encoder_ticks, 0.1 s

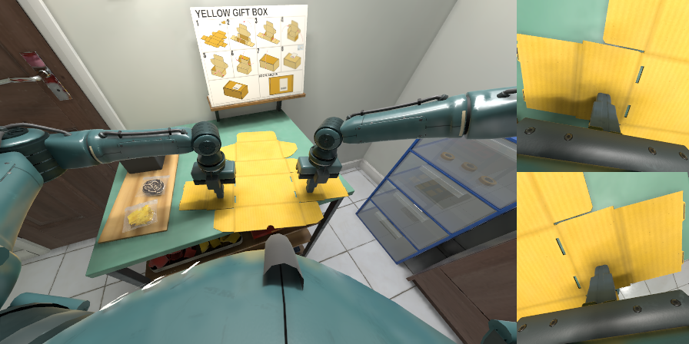R joints 104 27 -125 97 101 -61 55, 463 -124 775, 0 1 -100, 15 -99 -1, 0. L joints 79 43 -92 110 80 -84 76, 413 159 775, -1 0 -100, 15 -99 -1, 0. Torso joints 290. Base. Head 6 47. Camera 107 8 1217, 68 7 -73, 10 -100 0
3236,2352,628,3150,3202,1359,2668,0,2950,2538,997,3302,2956,1090,2917,0,290,0,0,2048,2113,2584

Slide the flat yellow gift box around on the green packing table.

3229,2367,630,3156,3186,1353,2701,0,2951,2499,999,3215,2964,1096,2829,0,289,0,0,2048,2113,2584
